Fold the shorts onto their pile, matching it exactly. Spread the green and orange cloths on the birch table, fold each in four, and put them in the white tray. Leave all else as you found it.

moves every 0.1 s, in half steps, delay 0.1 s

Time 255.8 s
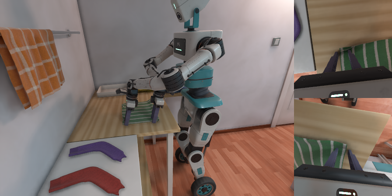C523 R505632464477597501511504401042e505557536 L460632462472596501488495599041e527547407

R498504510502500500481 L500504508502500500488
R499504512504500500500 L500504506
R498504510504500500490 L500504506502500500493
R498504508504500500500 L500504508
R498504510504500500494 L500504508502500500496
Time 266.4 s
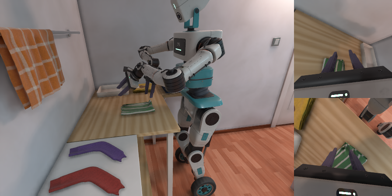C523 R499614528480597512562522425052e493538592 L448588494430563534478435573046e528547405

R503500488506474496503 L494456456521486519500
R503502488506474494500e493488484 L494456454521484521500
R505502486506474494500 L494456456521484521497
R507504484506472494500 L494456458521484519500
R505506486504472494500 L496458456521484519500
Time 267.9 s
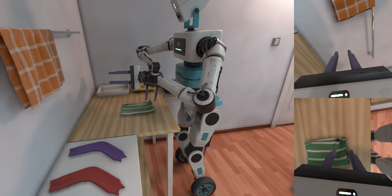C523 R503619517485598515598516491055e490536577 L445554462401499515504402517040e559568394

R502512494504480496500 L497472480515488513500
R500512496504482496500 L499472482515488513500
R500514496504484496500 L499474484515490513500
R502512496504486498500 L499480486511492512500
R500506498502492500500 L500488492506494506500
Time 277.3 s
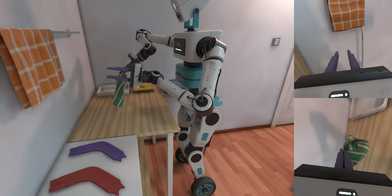C523 R452563512419558508558581507003e491504578 L445545456402483502517402503037e560576401

hold
hold
hold
hold
hold
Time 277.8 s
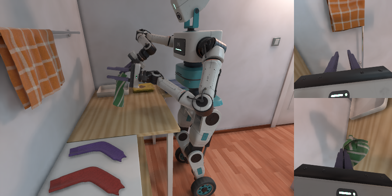C523 R452563513419558508558581507003e491504578 L445545456402483502517402503037e560576401

hold
hold
hold
hold
hold
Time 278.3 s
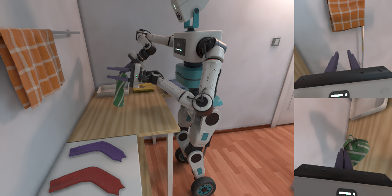C523 R452563513419558508558581507003e491504578 L445545456402483502517402503037e560576401

hold
R502512500500500496500
R504524500502500494500
R508528498502500492500
R512528497500500492500e498506496
R516526499500500492500
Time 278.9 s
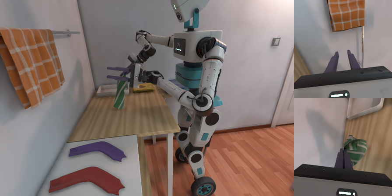C523 R453568512422562509563578507003e491506577 L444545456402483502517402503037e560576401

R522526499502498492500
R526526501502500494500
R530526501500500494500
R532526501500500494500
R532528503502500494500
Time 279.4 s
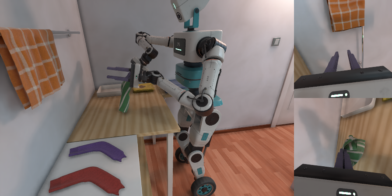C523 R460575512426567509568573508003e490509576 L444546456402483502517402503037e560576401

R530530503502500494500
R530530501500500494500
R530530501500500494500
R530532503502500494500
R530532503502500494500
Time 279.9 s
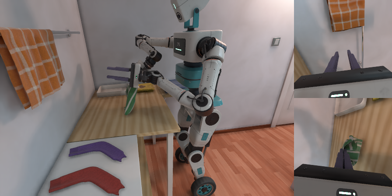C523 R469583513430571509572569508003e489513574 L445545456402483502517402503037e560576401

R530532503500500494500e499514488
R530532501500502494500
R530532501502500494500 L500500500
R528532503502500492500
R528530503500500492500
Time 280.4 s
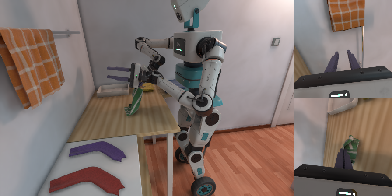C523 R477592514434575510575565509003e489518570 L445545456402483502517402503037e560576401

R528530503500500492500
R526530501502500492500
R524530501502500494500
R522528503500500494500
R522526503500500494500
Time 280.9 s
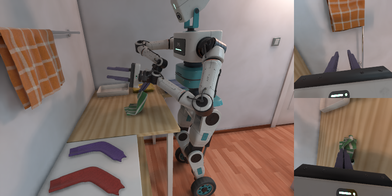C523 R484601514439579511579560509003e489524568 L444546456402483502517402503037e560576401

R520524501502500494500
R518522501502500494500
R516518501500500494500
R510510502
hold
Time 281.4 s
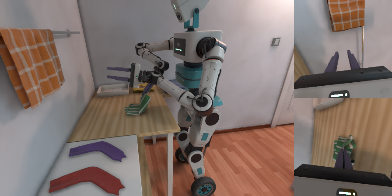C523 R489606515443582511582556509003e489529567 L444546456402483502517402503037e560576401

hold
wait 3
R504504500502500494500
R508510500501500488500
R512514499501500482500
R514514501501500480500
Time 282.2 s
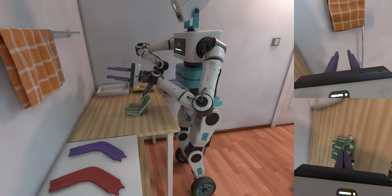C523 R490608515447584512585552510003e489529568 L445546456402483502517402503037e560576401

R516516501501500480500
R518518501503500478500e500500510
R520518501503500478500
R520518501501500478500
R520522501501500478500
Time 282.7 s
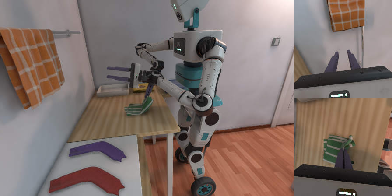C523 R495612515465593514593534511003e489530572 L445545456402483502517402503037e560576401

R518522501501500480500
R518520501501500482500
R520520501501500484500
R518520501501500486500
R514516501501500488500
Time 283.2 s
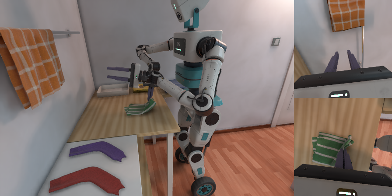C523 R500618515482597515598516511003e490534574 L444546456402483502517402503037e560576401

R508510502
hold
hold
hold
hold
R506506500502500498500
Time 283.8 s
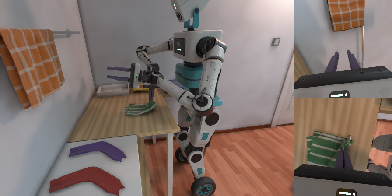C523 R502621516487598516599511511003e490536575 L444546456402483502517402503037e560576401

R512512501
R516516501500500496500
R518516501
R520518501500500496500
R524518501
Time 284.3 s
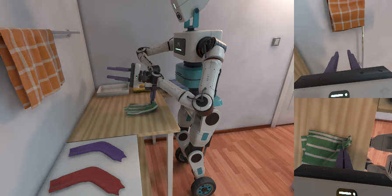C523 R506624516490598516599508511003e490538574 L444546456402483502517402503037e560576401

R524516501502500496500
R526516503
R528514503500500496500
R530512501500500494500
R530508501500500494500
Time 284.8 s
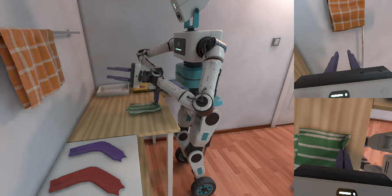C523 R513629517493598517599505512003e491542573 L444546456402483502517402503037e560576401

R528504503500500494500
R528504503
R526504503502500496500
R526504503502500496500
R522504503500500496500e500502496
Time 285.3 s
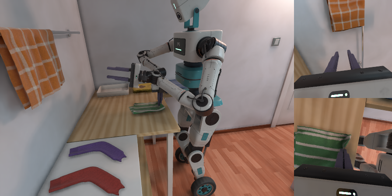C523 R521629517496598517599501512003e492545571 L445546456402483502517402503037e560576401

R514504501
hold
hold
hold
R506502502500500498511
R510500504500500498523
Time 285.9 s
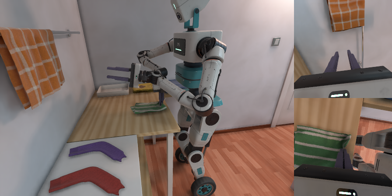C523 R523629517497598517599501512003e492545571 L445546456402483502517402503037e560576401

R514498503500500496500
R512498501502500496520
R512496501502500496500
R510496502500500496504
R510494502500500496500
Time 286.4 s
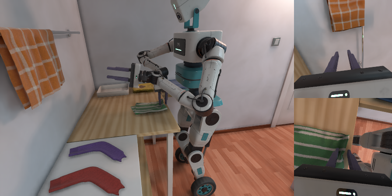C523 R527629518501598518599497512040e492545570 L444546456402483502517402503037e560576401

R512492501500500494500
R512488499
R512484501502500496500
R510474502502500498500
R504466500500500504500
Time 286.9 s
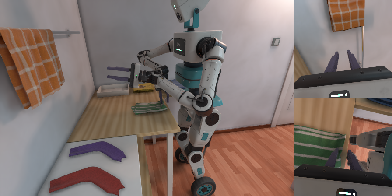C523 R530625518505598518599493512040e492545571 L444546456402483502517402503037e560576401

R494460498498500508500
R486458499498500510500
R488474499
R496492500500500502500
hold
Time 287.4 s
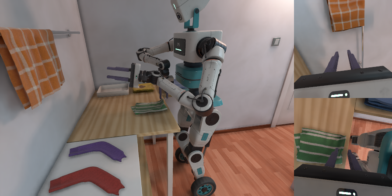C523 R528616518499599517599499512040e490540570 L445546456402483502517402503037e560576401

hold
R492502506492500502500
R487504515484500503500
R481504521480498501500
R479506521476498501500
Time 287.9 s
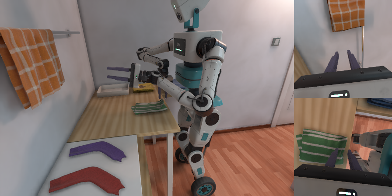C523 R526617520497600509599502512040e491539576 L444546456402483502517402503037e560576401

R479506521474498501500
R479504523472496501503
R477504525470496501500
R477504525470498501500
R477502525470498501500
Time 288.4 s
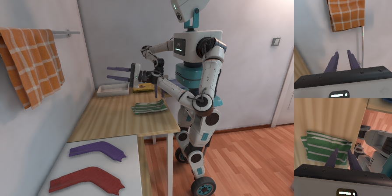C523 R520618526497598482599506514042e499538606 L444546456402483502517402503037e560576401

R475502525468498503500
R475502527468498503500
R475502527470498501500
R475502525470498501500
R477500523472498501500
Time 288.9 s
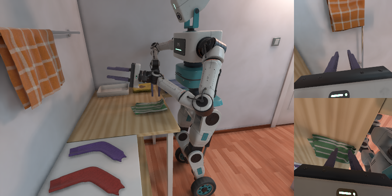C523 R513619534496589454598512513043e522534633 L445545456402483502517402503037e560576401

R479500523474498503500
R481500521474498503500
R483500521476498501500
R483498517482498503500
R490500510490498502500
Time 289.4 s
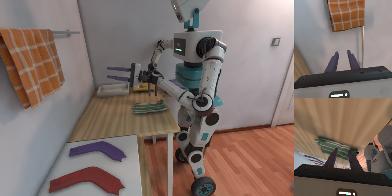C523 R507618540495575434598516511043e538529642 L445546456402483502517402503037e560576401

hold
hold
R500500500
hold
R498500496502494504500
R496498492506488506500
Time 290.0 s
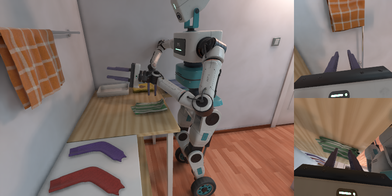C523 R506618540495574432598518512043e540529642 L445545456402483502517402503037e560576401

R491498488508484508500e471498489
R491498488508482510500e469496487
R491500488508482510500
R491500488510480510500
R487500487510478510500
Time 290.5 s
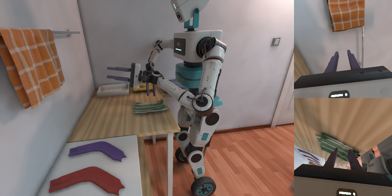C523 R504618537499578438593524529043e533529640 L445546456402483502517402503037e560576401

R487500487510478510500
R487500489511478512500
R485500489511478514500
R485500489513476513500
R484500491513476511500
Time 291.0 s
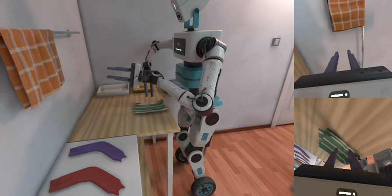C523 R501618534503585447581529551043e523529634 L445546456402483502517402503037e560576401

R482502491513476511500
R484502493513476513500
R482502495513474513500
R480502495513474513500
R480502495513474513500
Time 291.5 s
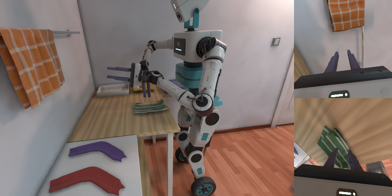C523 R496619532504591458562531572043e514528627 L445545456402483501517402503037e560576401

R480502497513474513500e471488471
R480504497511474514500e473486471
R480504497513476511500
R480506497513476511500
R478506497511476514500
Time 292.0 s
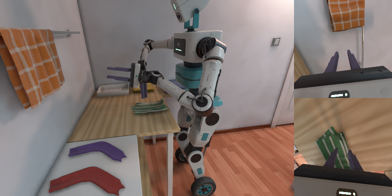C523 R490620530501595470538527588043e506525619 L444546456402483502517402503037e560576401

R478506499511476514500
R478506499513476511500
R480508497513478511500
R480508499511478512497
R480508499509480512500
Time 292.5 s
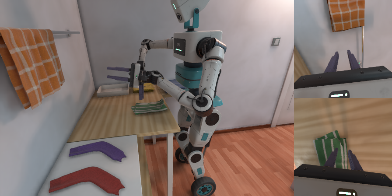C523 R484622530496598480514520597043e500524611 L444546456402483501517402503037e560576401

R480508499508480510500
R480508501510482510500
R482506501508484510500
R484506499506484508500
R486506499506486508500
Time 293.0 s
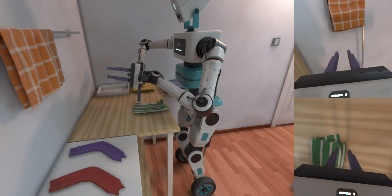C523 R479624530490599487494512599040e497524605 L444546456402483502517402503037e560576401

R490502500504492506500
hold
R500500500
hold
R502502500
R500510500
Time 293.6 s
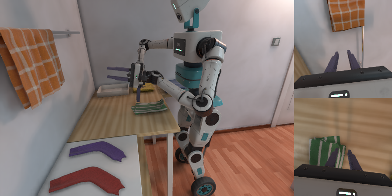C523 R477624530487599489489510599040e496524603 L444546456402483502517402503037e560576401

R498518498
R498524496502500500500
R498528496
R498526496
R498520496500500500495
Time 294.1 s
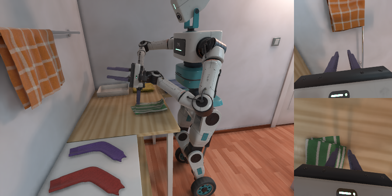C523 R477630529487599490489509599040e495527601 L444546456402483502517402503037e560576401

R498510496
R500502494498500500489
R500502492496500500500
R500502490496500500483
R499502488494500500500
